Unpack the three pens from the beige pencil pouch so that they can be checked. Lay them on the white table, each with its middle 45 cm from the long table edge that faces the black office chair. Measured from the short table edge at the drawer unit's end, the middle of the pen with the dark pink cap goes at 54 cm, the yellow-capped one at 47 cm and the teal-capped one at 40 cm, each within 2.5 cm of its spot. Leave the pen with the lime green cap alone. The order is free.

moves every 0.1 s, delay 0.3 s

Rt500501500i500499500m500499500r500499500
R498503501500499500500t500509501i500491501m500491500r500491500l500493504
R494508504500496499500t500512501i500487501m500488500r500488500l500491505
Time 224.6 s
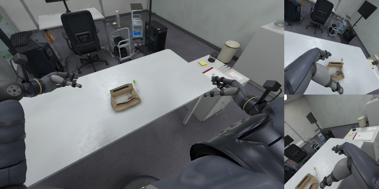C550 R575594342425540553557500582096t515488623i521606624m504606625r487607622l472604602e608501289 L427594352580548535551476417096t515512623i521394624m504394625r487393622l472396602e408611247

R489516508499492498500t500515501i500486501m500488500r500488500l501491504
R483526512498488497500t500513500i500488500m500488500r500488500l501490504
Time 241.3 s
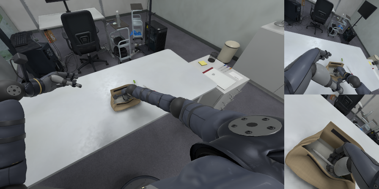C550 R470681391498600496454502589008t515535625i521558625m504558625r487559621l472561609e542607323 L427594352580548535551476417096t515512623i521394624m504394625r487393622l472396602e408611247

Rt500507498i500496499m500500499r500495500l500495500
Rt500510498i500495499m500500499
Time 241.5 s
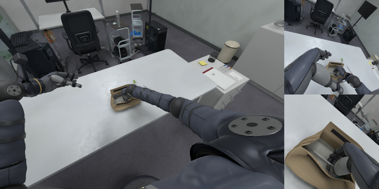C550 R470681391498600496454502589007t515535625i521557626m504556625r487557621l472558609e542607323 L427594352580548535551476417096t515512623i521394624m504394625r487393622l472396602e408611247

R500502500
hold
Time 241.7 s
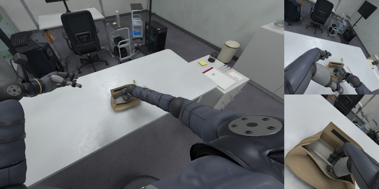C550 R470681391498600496454502589007t515534624i521558625m504553625r487553621l472555609e542607323 L427594352580548535551476417096t515512623i521394624m504394625r487393622l472396602e408611247

R500500500500500499500
R499498500501500497500
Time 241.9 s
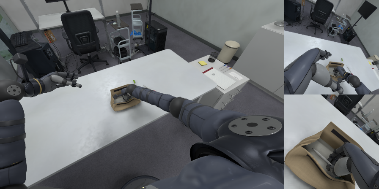C550 R470681391498600496454502589005t515536624i521557625m504555625r487551622l472553609e542607323 L427594352580548535551476417096t515512623i521394624m504394625r487393622l472396602e408611247

R495494499503499495500
R490489497505497493500
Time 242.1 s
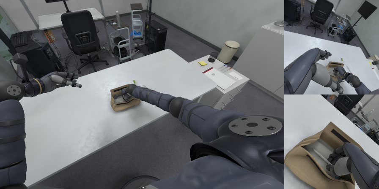C550 R470681391498600496454502589005t515536625i521557625m504555625r487551622l472552609e542607323 L427594352580548535551476417096t515512623i521394624m504394625r487393622l472396602e408611247

R487486495507496490500
R488485495508498488500
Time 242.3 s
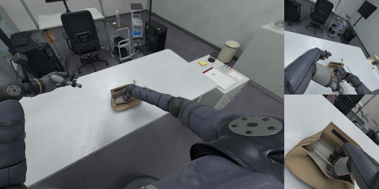C550 R470681391501600497454503589005t515536625i521557625m503555625r487551622l472552609e541607323 L427594352580548535551476417096t515512623i521394624m504394625r487393622l472396602e408611247

R496482496509501491500
R505478498509504496500
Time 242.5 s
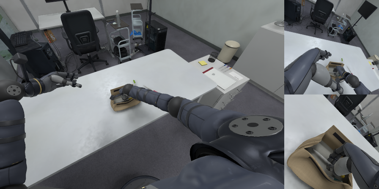C550 R468679391505600500452502588005t515536625i521557626m503555625r487551622l472552609e540607323 L427594352580548535551476417096t515512623i521394624m504394625r487393622l472396602e408611247

R518474502506506504500e529499503
R524472504504507510500e539498503
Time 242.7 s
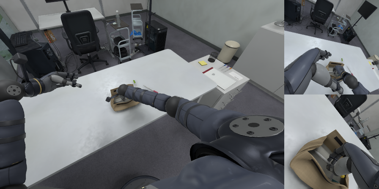C550 R466675390515599508451501587005t515536625i521557626m503555625r487551622l472552609e537606323 L427594352580548535551476417096t515512623i521394624m504394625r487393622l472396602e408611247

R522476505503505511500
R514485503502503508500
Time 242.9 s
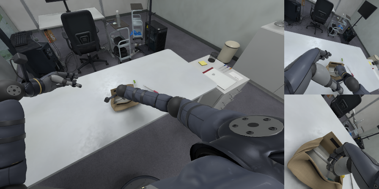C550 R468670389517598514454495589005t515536625i521557626m503555625r487551622l472552609e540607323 L427594352580548535551476417096t515512623i521394624m504394625r487393622l472396602e408611247

R506492502
hold
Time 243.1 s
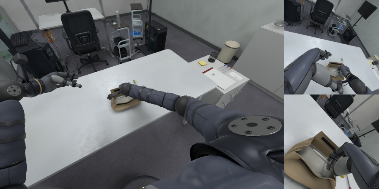C550 R473664391509598516459489591005t515536625i521557626m503555625r487551622l472552609e548606324 L427594352580548535551476417096t515512623i521394624m504394625r487393622l472396602e408611247

hold
hold
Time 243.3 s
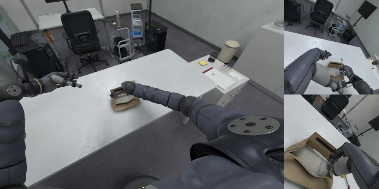C550 R475661391504598517461486591005t515536625i521557626m503555625r487551622l472552609e553606324 L427594352580548535551476417096t515512623i521394624m504394625r487393622l472396602e408611247

R505500502501501503500
R510500505503502505500
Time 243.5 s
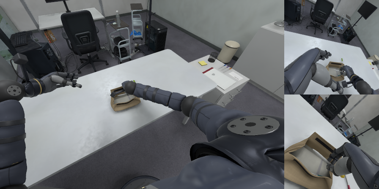C550 R475661391505598517461486591005t515536625i521557626m503555625r487551622l472552609e554606324 L427594352580548535551476417096t515512623i521394624m504394625r487393622l472396602e408611247

R518500510506504509500
R525500513508505513500
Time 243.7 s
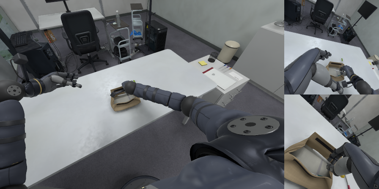C550 R475661392504598517461486591005t515536625i521557626m503555625r487551622l472552609e554606324 L427594352580548535551476417096t515512623i521394624m504394625r487393622l472396602e408611247

R530501515509505515500
R530501516510506515500
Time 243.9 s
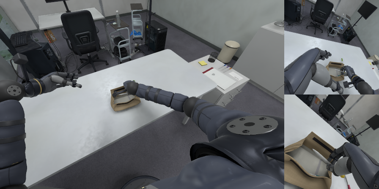C550 R478661393500598520464481591005t515536625i521557626m503555625r487551622l472552609e557607323 L427594352580548535551476417096t515512623i521394624m504394625r487393622l472396602e408611247

R530501517510506515500
R530502517509507515500
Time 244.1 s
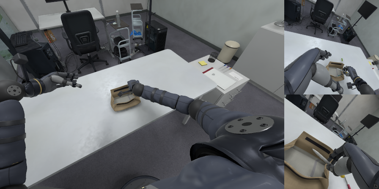C550 R482661396493597525469474591005t515536625i521557626m503555625r487551622l472552609e563608320 L427594352580548535551476417096t515512623i521394624m504394625r487393622l472396602e408611247

R532504519507509511500e509509485
R534507520503511506500e503506492
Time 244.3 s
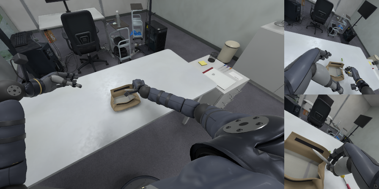C550 R489661400481592534478462590005t515536625i521557626m503555625r487551622l472552609e568610317 L427594352580548535551476417096t515512623i521394624m504394625r487393622l472396602e408611247

R536508524499513501500e498501500
R537511525495516497500e493496507
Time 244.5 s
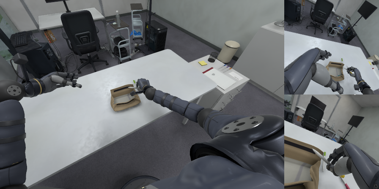C550 R496661404474588541487455588005t515536625i521557626m503555625r487551622l472552609e571613312 L427594352580548535551476417096t515512623i521394624m504394625r487393622l472396602e408611247

R538511526493517495500
R538511526492517494500
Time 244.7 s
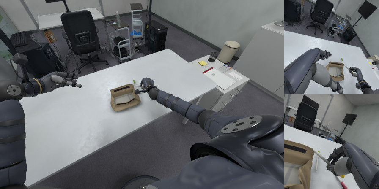C550 R504663409475586544496454589005t515536625i521557626m503555625r487551622l472552609e572614311 L427594352580548535551476417096t515512623i521394624m504394625r487393622l472396602e408611247

R537512526492517495500
R535513525492516495500
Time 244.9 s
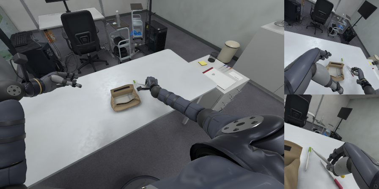C550 R512665415482589543506458590005t515536625i521557626m503555625r487551622l472552609e571613312 L427594352580548535551476417096t515512623i521394624m504394625r487393622l472396602e408611247

R530518521491514495500
R522521517490512497500
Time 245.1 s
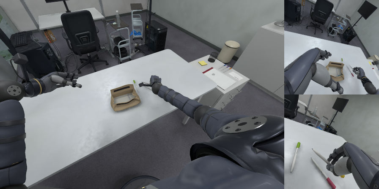C550 R521668421491592539516463592005t515536625i521557626m503555625r487551622l472552609e568612315 L427594352580548535551476417096t515512623i521394624m504394625r487393622l472396602e408611247

R513521510492508498500
R506518505495504499500
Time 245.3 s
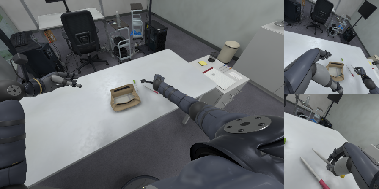C550 R529672426498594533525468591005t515536625i521557626m503555625r487551622l472552609e563610319 L427594352580548535551476417096t515512623i521394624m504394625r487393622l472396602e408611247

R503512501497502499500
R501505500
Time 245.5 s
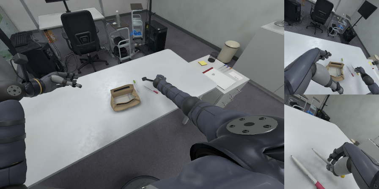C550 R532675428501596528531473591005t515536625i521557626m503555625r487551622l472552609e555607323 L427594352580548535551476417096t515512623i521394624m504394625r487393622l472396602e408611247

R501502499
hold
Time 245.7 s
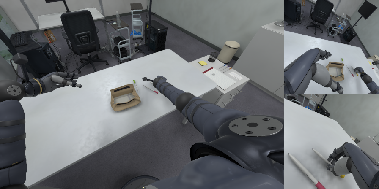C550 R534680429503597524534477591005t515536625i521557626m503555625r487551622l472552609e548604326 L427594352580548535551476417096t515512623i521394624m504394625r487393622l472396602e408611247

hold
R500500500
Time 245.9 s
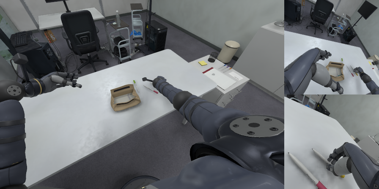C550 R534681429503597522534478591005t515536625i521557626m503555625r487551622l472552609e545603327 L427594352580548535551476417096t515512623i521394624m504394625r487393622l472396602e408611247

Rt500505499i500496499
Rt500502500i500499500m500499500
R500499500t500499500i500501500m500501500r500501500l500501500
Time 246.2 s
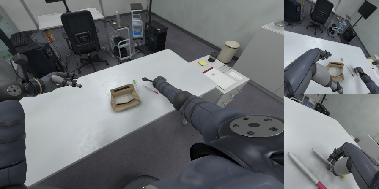C550 R534681429503597523534478591005t515536625i521557626m503555625r487551622l472552609e545603327 L427594352580548535551476417096t515512623i521394624m504394625r487393622l472396602e408611247

Rt500498500i500502500m500502500r500503500l500503500
R500498500t500497500i500503500m500504500r500504500l500504500
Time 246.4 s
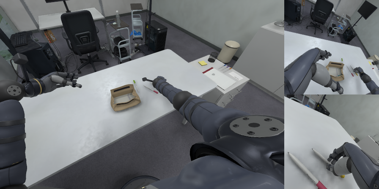C550 R534681429504597523534478591005t515536625i522557626m503555625r487551622l472552609e545603327 L427594352580548535551476417096t515512623i521394624m504394625r487393622l472396602e408611247

R500495500t500496500i500504500m500505500r500505500l500505500
R499490499500499501500m500505500r500509500l500507500
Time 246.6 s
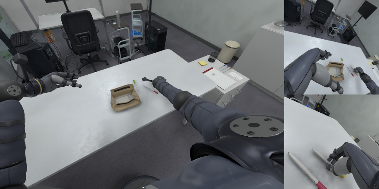C550 R534681429504597523534478591007t515535625i522558626m503555625r487552622l472552609e545603327 L427594352580548535551476417096t515512623i521394624m504394625r487393622l472396602e408611247

R493484496499497502500l499508500
R487479492498494503500l500507500
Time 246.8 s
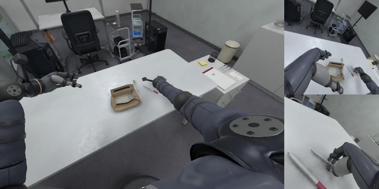C550 R534680429504597523534478591011t515533625i522560626m503558625r487554622l472555609e546603327 L427594352580548535551476417096t515512623i521394624m504394625r487393622l472396602e408611247

R477479486496489505500e528505493
R469480482494485506500e525501495
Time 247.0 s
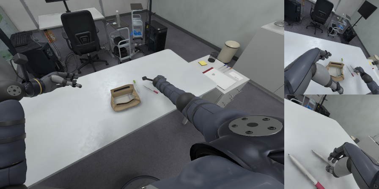C550 R534679429503597523534478591015t515532625i522562626m503560625r487558622l472558609e549604326 L427594352580548535551476417096t515512623i521394624m504394625r487393622l472396602e408611247

R465481480493484507500e520499497
R464482480493484508500
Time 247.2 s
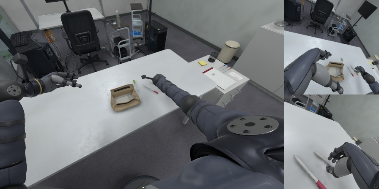C550 R530673427499598521529481594016t515531625i522563626m503562625r487563622l472564609e554606324 L427594352580548535551476417096t515512623i521394624m504394625r487393622l472396602e408611247

R464482481493483508500
R464482481493483508500
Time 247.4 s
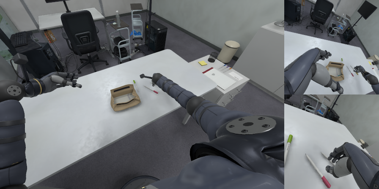C550 R522669422492598516518486597016t515531625i522563626m503562625r487563622l472565609e560606323 L427594352580548535551476417096t515512623i521394624m504394625r487393622l472396602e408611247

R464482481494483508500
R463483481494483508500
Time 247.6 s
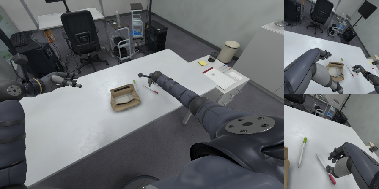C550 R514665418485598509507492599016t515531625i522563626m503562625r487563622l472565609e563606322 L427594352580548535551476417096t515512623i521394624m504394625r487393622l472396602e408611247

R463486480493484508500
R462490480493484507500
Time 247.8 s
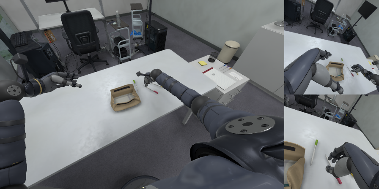C550 R506661413479598502495497600016t515531625i522563626m503562625r487563622l472565609e565605323 L427594352580548535551476417096t515512623i521394624m504394625r487393622l472396602e408611247

R462494480494484507500
R464496481494485507500
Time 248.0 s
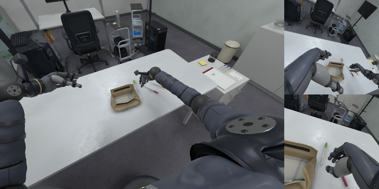C550 R500658410475597497485499599016t515531625i522563626m503562625r487563622l472565609e565604323 L427594352580548535551476417096t515512623i521394624m504394625r487393622l472396602e408611247

R474498485495489505500
R483498491497493504500
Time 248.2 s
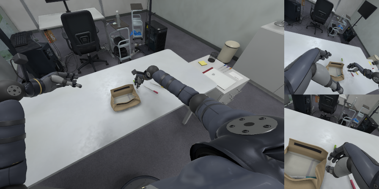C550 R489656404470594487471504595016t515531625i522563626m503562625r487563622l472565609e563604324 L427594352580548535551476417096t515512623i521394624m504394625r487393622l472396602e408611247

R492500496
hold
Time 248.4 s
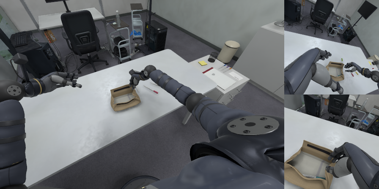C550 R482655400467592480460506592016t515531625i522563626m503562625r487563622l472565609e559604325 L427594352580548535551476417096t515512623i521394624m504394625r487393622l472396602e408611247

R501500500
hold
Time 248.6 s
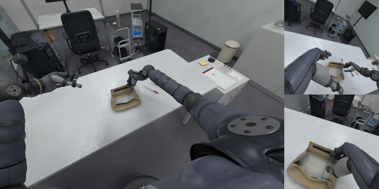C550 R479655398466591477457507590016t515531625i522563626m503562625r487563622l472565609e557604326 L427594352580548535551476417096t515512623i521394624m504394625r487393622l472396602e408611247

R500500500500500499500
R498503498499499498500
R495506496498498495500
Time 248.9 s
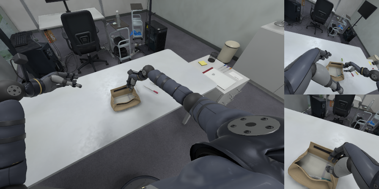C550 R479655398466591477457507590016t515531625i522563626m503562625r487563622l472565609e557604326 L427594352580548535551476417096t515512623i521394624m504394625r487393622l472396602e408611247

R491512493496496491500
R487517491495494487500
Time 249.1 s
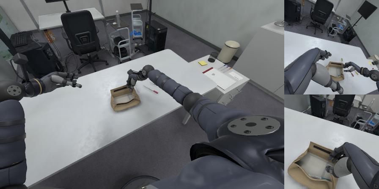C550 R479655398466591477457507590016t515531625i522563626m503562625r487563622l472565609e557604326 L427594352580548535551476417096t515512623i521394624m504394625r487393622l472396602e408611247

R485520489494493485500
R485521488494493484500
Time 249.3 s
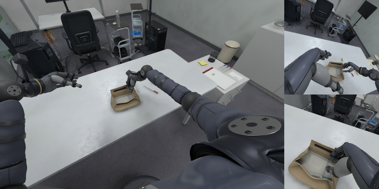C550 R478657397471592474455511589016t515531625i522563626m503562625r487563622l472565609e555603326 L427594352580548535551476417096t515512623i521394624m504394625r487393622l472396602e408611247

R487523488494493483500
R489524489495493484500
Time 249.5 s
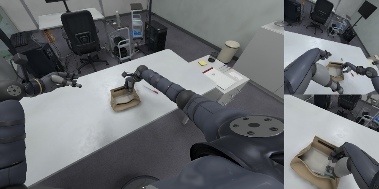C550 R475661395482593469452520586016t515531625i522563626m503562625r487563622l472565609e549602328 L427594352580548535551476417096t515512623i521394624m504394625r487393622l472396602e408611247

R493522491496495486500
R497519494498496489500
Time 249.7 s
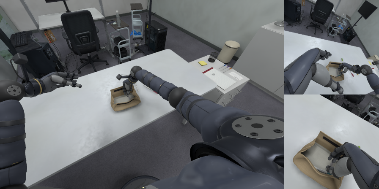C550 R473666392495593464451530582016t515531625i522563626m503562625r487563622l472565609e541599329 L427594352580548535551476417096t515512623i521394624m504394625r487393622l472396602e408611247

R500512496499497493500
R502505497
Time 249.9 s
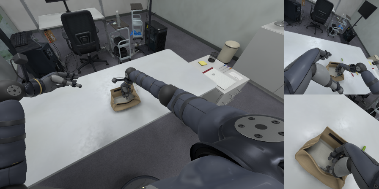C550 R471671389508591460451538578016t515531625i522563626m503562625r487563622l472565609e529596330 L427594352580548535551476417096t515512623i521394624m504394625r487393622l472396602e408611247

R502502499
hold
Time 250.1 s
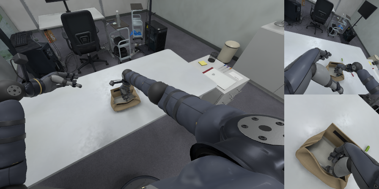C550 R471675388515590459452543576016t515531625i522563626m503562625r487563622l472565609e518591329 L427594352580548535551476417096t515512623i521394624m504394625r487393622l472396602e408611247

hold
R500499500e506505501 L499501500
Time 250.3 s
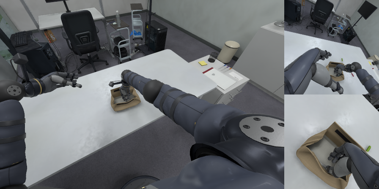C550 R471675388517590459452544576016t515531625i522563626m503562625r487563622l472565609e514588329 L428594352580548535551476417096t515512623i521394624m504394625r487393622l472396602e409611247

Re515513503 L499504499e500504500
Re520518504 L500508499e500509500
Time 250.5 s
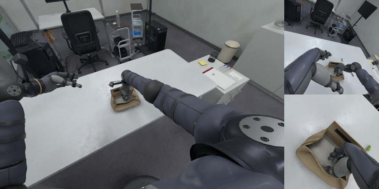C550 R471676388517590459452544576016t515531625i522563626m503562625r487563622l472565609e513588328 L427594352580548535551476417096t515512623i521394624m504394625r487393622l472396602e408611247

Re520521504 L501512500e500513500
Re519521505 L501515501e500515501
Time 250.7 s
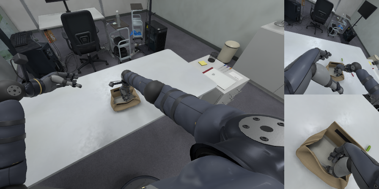C550 R471675388517590459452544576016t515531625i522563626m503562625r487563622l472565609e514588328 L427595352580548535551476417096t515512623i521394624m504394625r487393622l472396602e408611247

Re517521505 L500517500e500518501
Re515520505 L500518500e499519500
